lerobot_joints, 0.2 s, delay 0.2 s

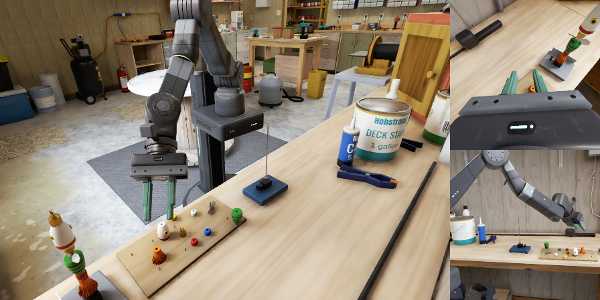R joints 51 60 65 -120 -16 -75, 626 -575 151, 62 -40 -68, -51 -86 4, 33. Torso joints 422. Camera 1022 -670 495, -74 48 -48, 56 82 -4
{"j1.pos": 51.5, "j2.pos": 60.4, "j3.pos": 65.4, "j4.pos": -120.3, "j5.pos": -15.8, "j6.pos": -74.8, "grip.pos": 30, "t1.pos": 422.3}

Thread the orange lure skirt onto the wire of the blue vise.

{"j1.pos": 54.6, "j2.pos": 67.0, "j3.pos": 62.1, "j4.pos": -123.0, "j5.pos": -21.2, "j6.pos": -75.7, "grip.pos": 30, "t1.pos": 422.4}
